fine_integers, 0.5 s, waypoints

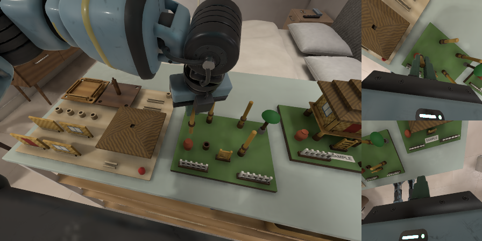R 421 -351 279, 0 -1 -100, -1 -100 1, 0. L 467 39 172, 26 11 -96, 39 -92 0, 11. Base. Head 11 51. Camera 195 15 466, 61 13 -78, 20 -98 0
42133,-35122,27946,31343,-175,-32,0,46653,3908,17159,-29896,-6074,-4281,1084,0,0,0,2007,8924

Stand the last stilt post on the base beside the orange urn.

42156,-35026,27839,31413,-15,23,7,46278,-1270,13959,-29931,-6000,-4417,0,-16,50,-2,2002,8923
